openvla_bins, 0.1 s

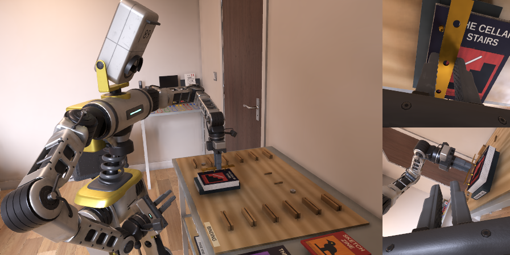R -70 222 904, 58 -42 69, 58 82 1, 13. L 118 167 1232, 6 97 24, 20 22 -95, 21. Base. Camera 604, -5 -96 -27

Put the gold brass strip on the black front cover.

128 128 128 128 128 128 29 124 129 131 123 129 127 0 128 128 128
